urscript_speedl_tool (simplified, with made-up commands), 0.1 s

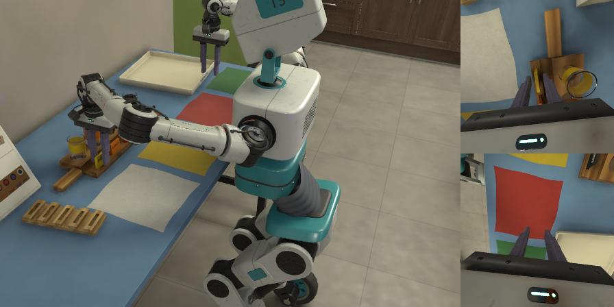R -42 813 1813, -1 100 0, -94 -1 35, 40. L -372 916 1335, 0 100 0, -93 0 36, 32. Base. Camera 961, 2 55 83, 100 -4 0

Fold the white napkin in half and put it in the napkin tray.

right: speedl(in_tool([0.000, 0.000, -0.020, 0.00, 0.00, 0.00]), a=5)
right: rq_move(175)
left: speedl(in_tool([0.000, -0.001, -0.028, 0.00, 0.00, 0.00]), a=5)
left: rq_move(191)
set_base([0.000, 0.000, 0.00])
